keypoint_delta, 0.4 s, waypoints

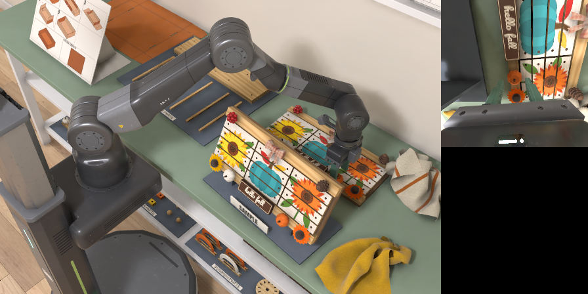R 322 1151 971, 0 100 -2, 70 1 72, 46. Base. Camera 1229, -1 73 68, 100 2 0

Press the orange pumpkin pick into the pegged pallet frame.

R482454536477500476525500525 B500500500
